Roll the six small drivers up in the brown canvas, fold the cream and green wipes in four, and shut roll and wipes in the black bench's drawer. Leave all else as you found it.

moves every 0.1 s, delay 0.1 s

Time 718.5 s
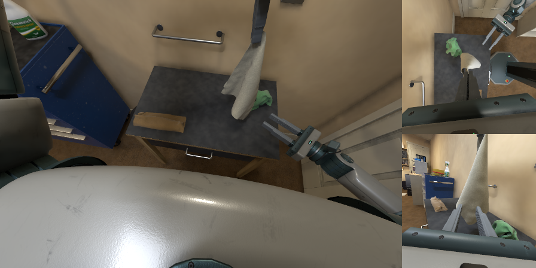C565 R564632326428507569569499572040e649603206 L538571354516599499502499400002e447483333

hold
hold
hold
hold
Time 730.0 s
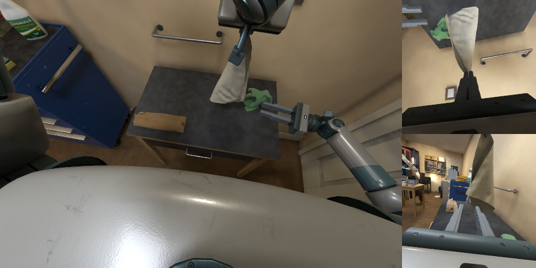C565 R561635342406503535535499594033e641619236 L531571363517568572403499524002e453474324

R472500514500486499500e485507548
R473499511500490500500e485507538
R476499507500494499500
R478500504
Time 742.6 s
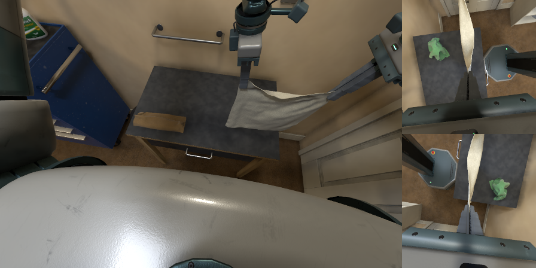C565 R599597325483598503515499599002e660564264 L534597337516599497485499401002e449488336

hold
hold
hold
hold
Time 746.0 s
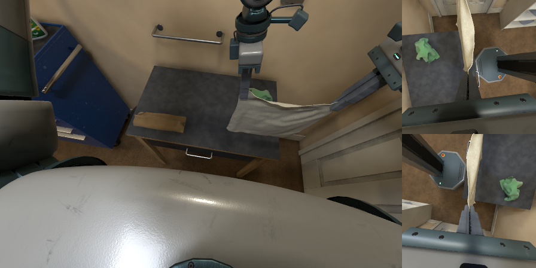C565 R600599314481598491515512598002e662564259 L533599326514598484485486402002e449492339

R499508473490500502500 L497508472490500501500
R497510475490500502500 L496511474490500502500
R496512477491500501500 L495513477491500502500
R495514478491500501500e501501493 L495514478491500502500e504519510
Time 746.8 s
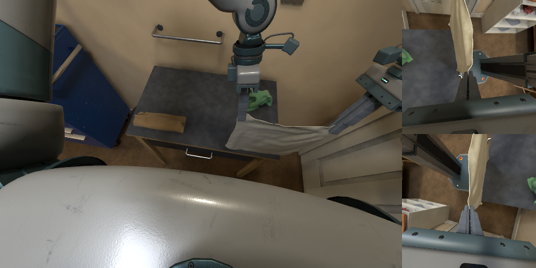C565 R599606299478593471515532593002e663565254 L531607311511593464486466407002e450502345

R498511495 L498511495
R499509500 L499510500
R500508502 L500509502
R500508502 L499508502
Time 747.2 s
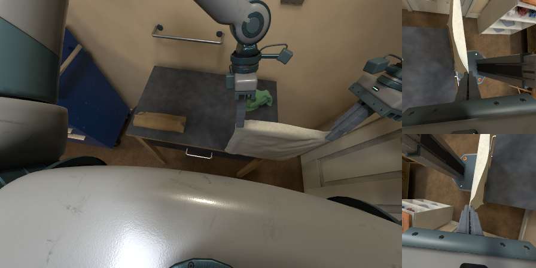C565 R598610297478592467514537592002e663566253 L531611308511591460486462409002e451507347

R500508503 L499508503
R500509508501500500500 L500509507501500500500e503505502
R501509513502500500500 L501509513502500500500e504505502
R502509518503500499500 L502509518503500499500e503506502
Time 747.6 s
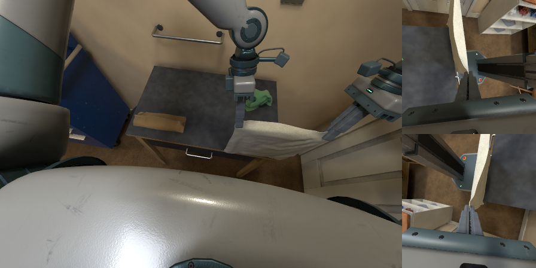C565 R599614299478592467514537592002e662568254 L531615310511591461486462408002e452509348

R503508521504500499500 L502509522504500499500e503506502
R503508523505500499500 L503510523505500499500
R503508524505500499500 L502510524505500499500
R504509524505500499500 L503510524505500499500
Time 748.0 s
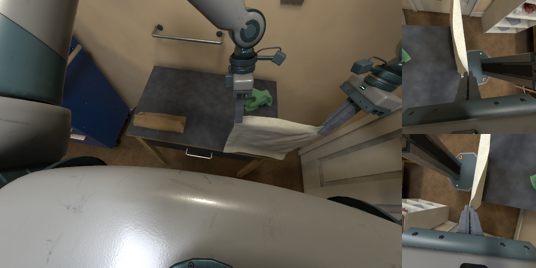C565 R600617305478593470515533593002e661569256 L532618316511593464486466407002e452510348

R504510525505500499500 L503510525505500499500
R504511527505500499500 L503511526505500500500e505507502
R504512528506500499500 L503512527505500500500e507508502
R504513528506500498500 L504513528506500499500e507508502
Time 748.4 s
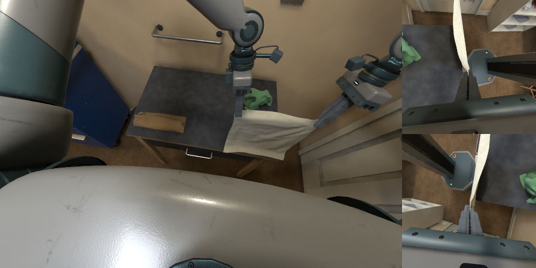C565 R602621315479595476515528595002e660573261 L534622326512594469486471405002e454513349

R504513528506500498500 L504514528506500499500e506508502
R504513528506500498500 L504514528506500499500e505511503
R504513528506500499500 L503514529506500499500e506511503
R504514528506500499500 L503515528506500499500e506512503
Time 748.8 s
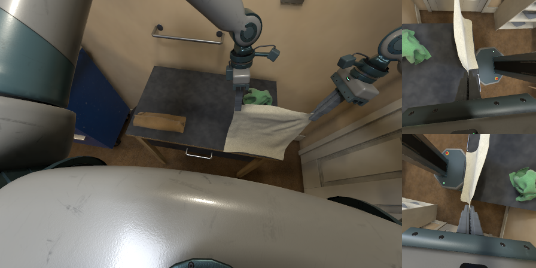C565 R603626325480596482515521597002e658575265 L536627336513596475485477404002e455516350

R505515527505500499500 L503516528506500499500e507512503
R504516527505500499500 L504517527505500499500e507514503
R505516527506501499500 L504517527506500499500
R504516527506500498500 L503517527506500499500
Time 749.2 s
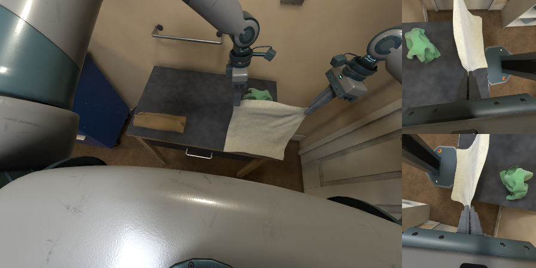C565 R605631335481597487515516598002e656578268 L537633346514597481485483403002e457520351

R504516527506500498500 L503517526506499499500
R504517526506500498500 L503517525506500499500
R504517526506500499500 L503517525505500499500
R504517525505500499500 L503518525505500499500e502527506
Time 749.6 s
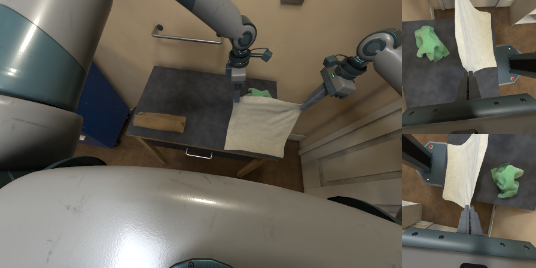C565 R607637344482598493515509598002e653581272 L539639355515598487485489402002e459525352

R504517524505500499500 L502518524505500499500
R503517522505500499500 L502517523505500499500
R503515520505500499500 L502516521505500499500
R503513518 L502514517504500500500
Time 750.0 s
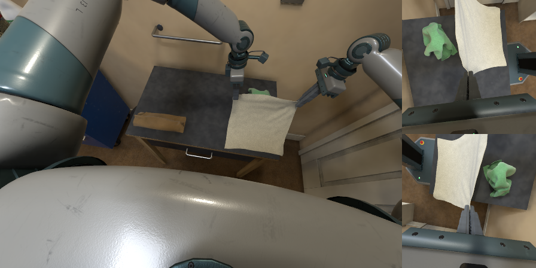C565 R608644352482598498515504599002e651584274 L540645363516598492485494401002e459533353

R502511516503500499500 L502512515504500500500e503519502
R502509513503500499500 L501509512e500518502
R501507510 L500508510502500499500e498519503
R500504506502500499500 L499504507502500499500e499513502
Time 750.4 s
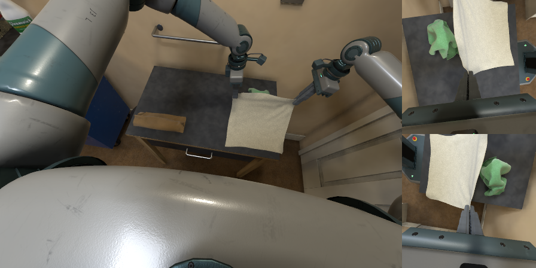C565 R609648358483599502515501599002e649586276 L541650368516599495485498401002e460538354

R500502504 L499503504
hold
hold
hold
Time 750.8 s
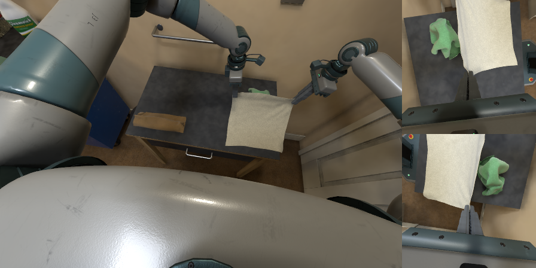C565 R609649359483599503515500599002e649587277 L541651370517599496485499401002e459539354

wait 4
R499498498
R498498497501500500500 L498498497
R498498495 L498497495501500500500
R498498493 L497496493
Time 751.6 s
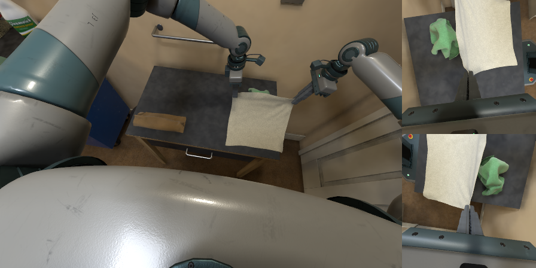C565 R609649359483599503515499599002e649586277 L541651370517599496485499401002e459539354

R497497490502500499500 L497496490502499500500
R497496488 L496495488502500500500
R497496487503501499500 L496495486503500500500
R496496486503500500500 L496495485503500500500e498493499
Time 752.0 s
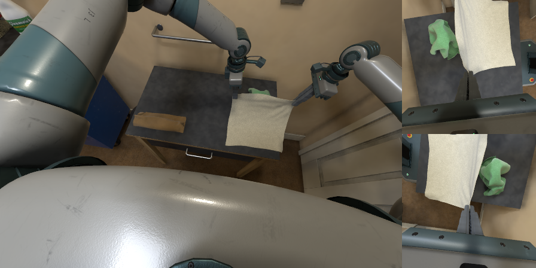C565 R609648356484599505515497599002e651586274 L541650367517599499485501401002e459536354

R496498484505500500500 L496496483505500499500e497496500
R496499481507500499500 L496498481507500499500e494500501
R496500480508500499500 L495499479508500499500e495502501
R496500479509500498500 L495500479509500499500e500500500
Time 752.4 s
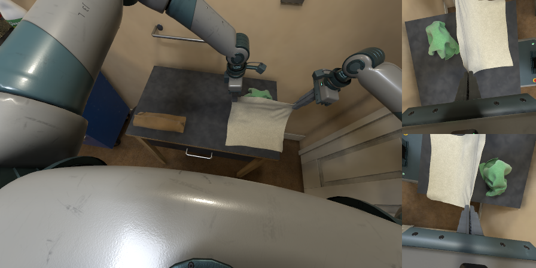C565 R608648351485598512516491598002e654585267 L540649361518598505485507401002e458533353

R496502479510500498500 L495503478510500499500
R496504478511500498500 L496504478511500498500
R496507477512500498500 L495507476512500498500
R496508476513500498500 L495508475513500498500
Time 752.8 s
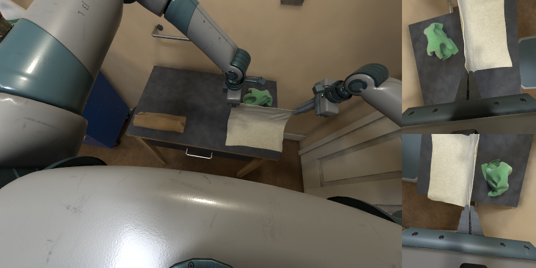C565 R607650343487596525515477596002e659582253 L538650353519596518485521403002e459532353

R495509475513500498500 L495509474513500498500
R495509475513499498500 L495509474514500498500
R495512475514499498500 L495512474514500498500
R495515475514500498500 L495515474515500498500e525529497
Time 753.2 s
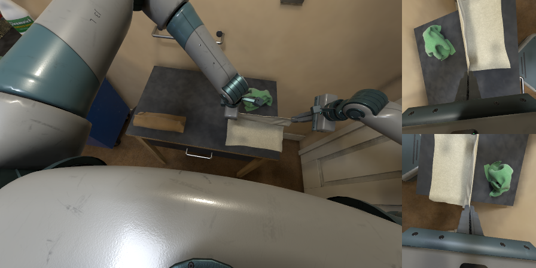C565 R605653335490591540514462591002e662579241 L537654345522592533486536408002e464538353

R495517474515500498500 L495517474515500498500
R495517475515500498500 L495517474515500498500
R495517476515499498500 L495517475515500498500e517555495
R495517477514499497500 L496517476515500497500e512563494
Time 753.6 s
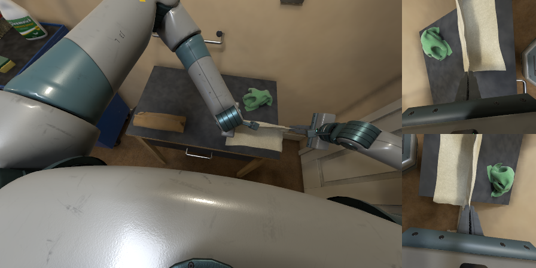C565 R604659328491584553513448584002e663576233 L536659338523585546486550415002e471546352

R495518478513500497500 L495518478514500497500e507569491
R495519479513500498500 L495519480514500498500e507565489
R496519481513500498500 L496519480513500498500e506564485
R497519481513500498500 L497518481513500498500e505562482
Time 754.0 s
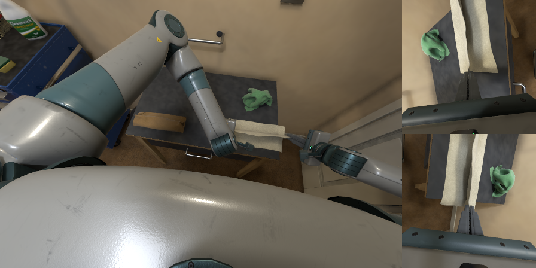C565 R603666320493574567512434574002e662577224 L535667330526575561488565425002e475573349

R497517484511500498500 L497517483511500498500e500556483
R496515487508499498500 L496515486509500499500e496549484
R497513491506500499500 L496514490506500499500e493540486
R498512493505500499500 L497513492505500499500e493533488
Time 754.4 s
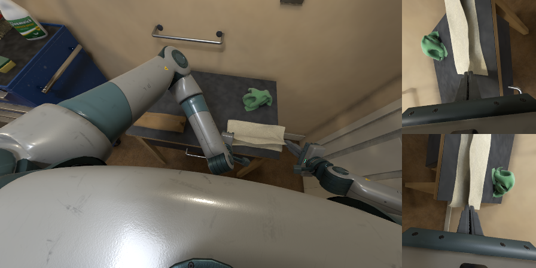C565 R602672316494566575510426566002e661582220 L534672325527568568489573432002e474591344

R499510494 L498511493504500499500e494527489
R499509494503500499500 L498509494504500499500e494523491
R499506496 L498506496e493518493
R499504497 L498504497e492515495
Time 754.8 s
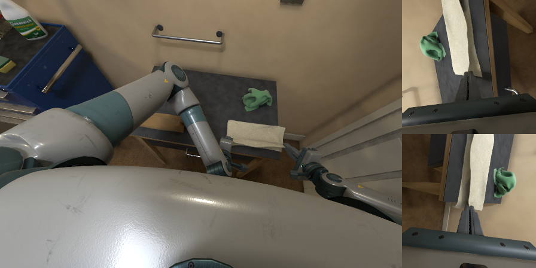C565 R602676314495563577510424564002e659585218 L533676323528565571489576435002e472599340

Le494509497
hold
R499499499
hold
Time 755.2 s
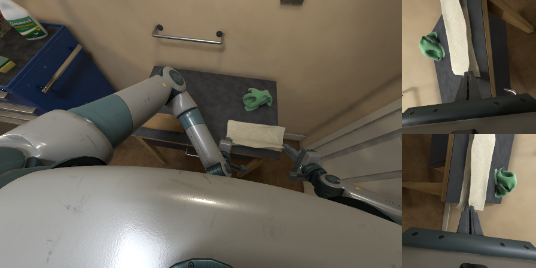C565 R602676314495563577510423563002e659586217 L533676323528564571490576436002e470601340

hold
R500498500501500500507 L499498500500500500514
R500497501501500500514 L499497501
R500496502 L500496502
R499495501 L500496501
R499495497 L498496497
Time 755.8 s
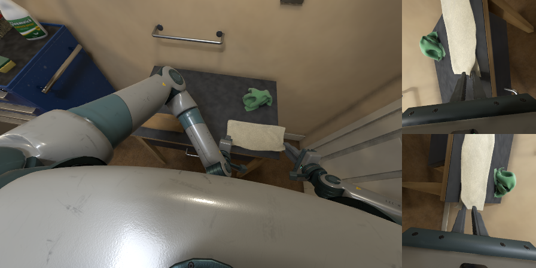C565 R602676315495563578510423563016e659585218 L533676324528564571490576436016e470600340

R500496492 L496496492
R500497488 L494497488
R500497486 L494497486
R499497485 L494497486
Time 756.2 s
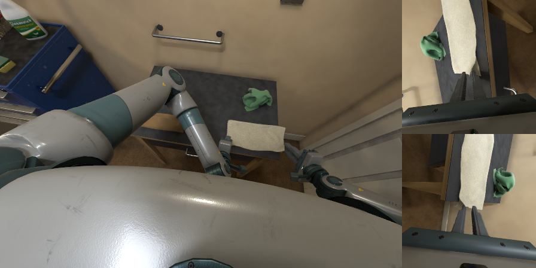C565 R602675313495563578510423563016e660584217 L533675322528564571489576436016e470601339

R500497486500500500506 L494497488
R501499487502501499500 L496495492496500500500
R502500488504502498511 L497491497492500501500
R503501486507503496500 L497486502486500502500e483476518
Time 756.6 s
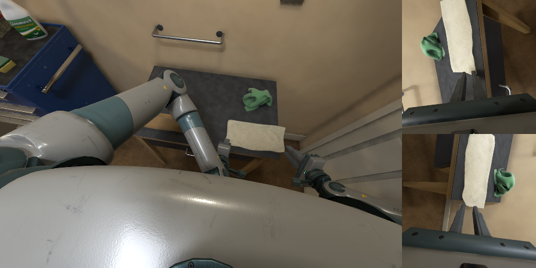C565 R603674308495562578510422562033e660582215 L531674318528566570489574434016e469602339

R504501483509504495512 L497482503481500503500
R504501481511505495500 L494479506478500504500
R504501481511505495505 L490477508477500503503
R504500484509504496500e493512489 L478476515478500503500
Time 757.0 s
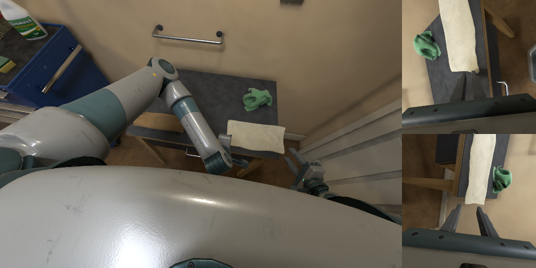C565 R604675303502553584508416553050e658586210 L530668319525581554487558420016e459591347

R503500488507503497500e495509493 L466475523480500502500
R501499493505502498500e497506497 L456476529482500501503
L451477532484500500505
R499499498 L449477533486500500500
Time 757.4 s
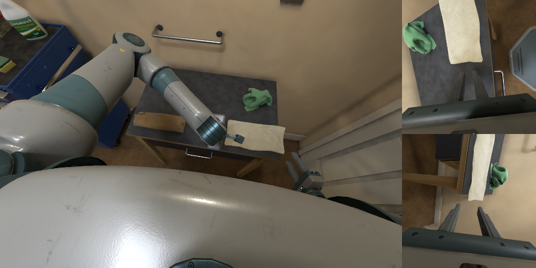C565 R606675299506547588507412546050e657588208 L521661326522591536486540409022e441579353

L449478533487500501503
L449478532487500501500e426453491
L447479532487500501500e429455485
L445480530488500500500e431458480
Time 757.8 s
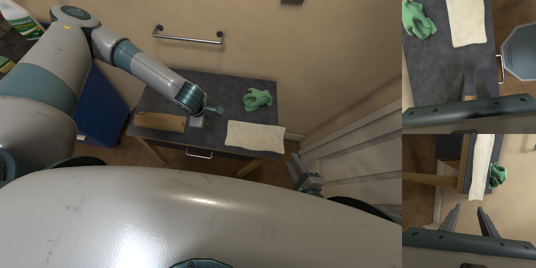C565 R606676299507546589507411546050e657588208 L502654338521596519485522404027e408560351

L443481528490500500504
L441482523492500500500
L439483520494500500500
L436486516496500499500
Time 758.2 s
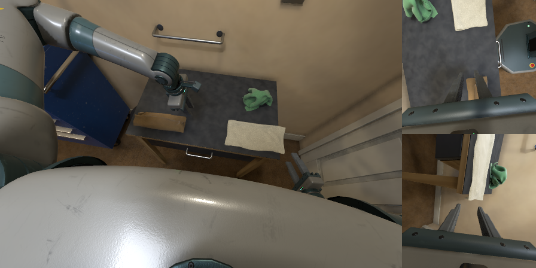C565 R606675299507546589507411546050e657588208 L483647348521597508485511402031e386549342

L435488513497500499500e442487459
L434489510e445491456
L434490508499500500504e448491454
L434491507e452497452
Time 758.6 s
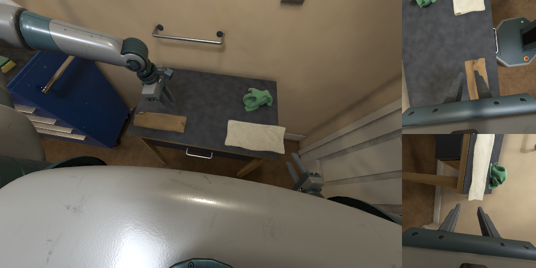C565 R606676299507546589507411546050e657589208 L461643352523597504485508401032e367546327

L434490508500500499500e456499450
L434491507e459501449
L434490508500500499500e465501451
L434490507e469503452
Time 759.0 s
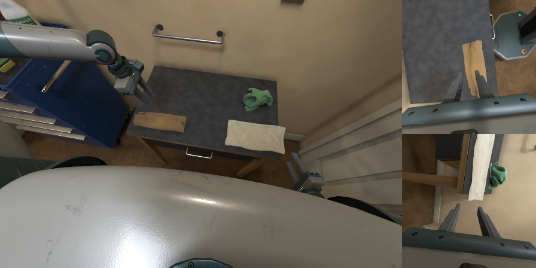C565 R606675299507546589507411546050e657588208 L441640355524597504485508401035e355545314

L434490508500500499503e472504453
L434490507e477505457
L434490507500500500504
L434491507500500500500
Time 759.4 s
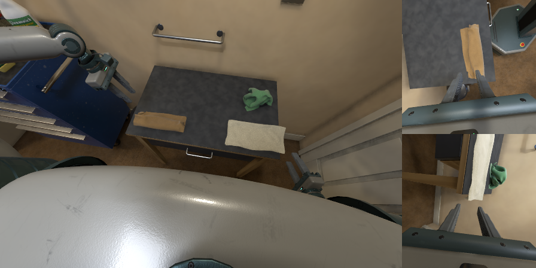C565 R606675299507546589507411546050e657588208 L416637358525597504485508401039e343547294

L437491507
L447492506
L460493504500500500500
L476496502
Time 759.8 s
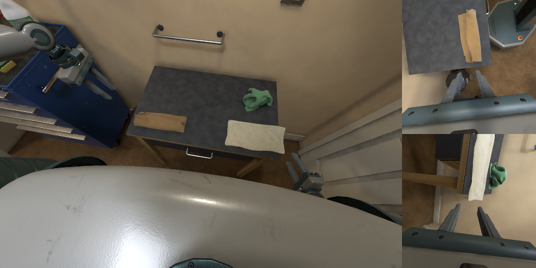C565 R606676299507546589507411546050e657589208 L398635361526596504485508401039e340549286

hold
hold
hold
L500499499
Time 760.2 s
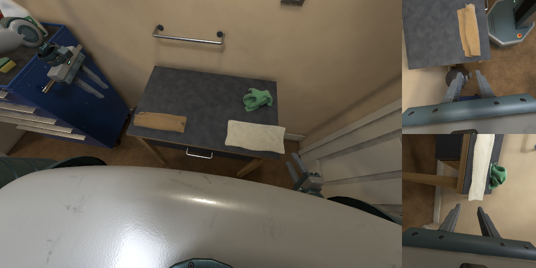C565 R606676299507546589507411546050e657589208 L392634361526597504485508401039e339550283

hold
hold
hold
R501500499 L502499499
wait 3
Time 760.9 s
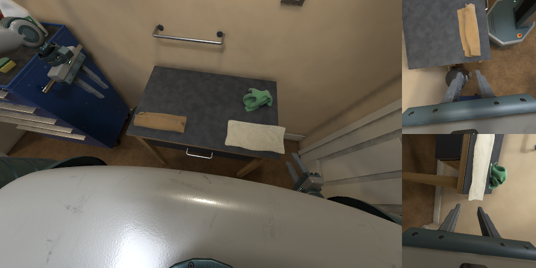C565 R607676299507546589507411546050e657589208 L392634361526597504485508401039e339550284

R501499499
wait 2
R500499500
R500500502 B498500500
R501500504 B496500500
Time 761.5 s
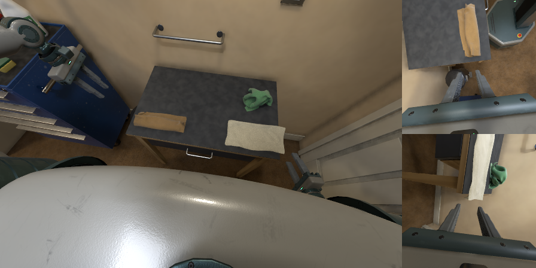C565 R607676299507546588507411546050e657588208 L392634361526597504485508401039e339550284

R501499505 B495500500
R502499506 B493500500
R502500509 B491500500
R502500512 B489500500
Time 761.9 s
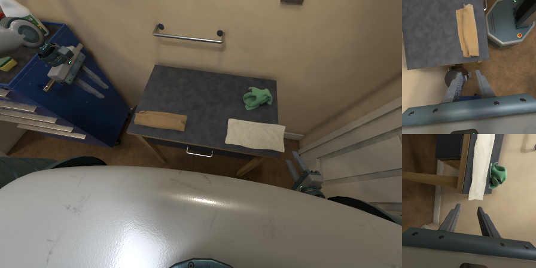C565 R607676301507546588507411546050e657589209 L392634361526597504485508401039e339550283

R502499514 B488500500
R503499515 B487500500
R503499516 B487500500
R503499518 B486500500
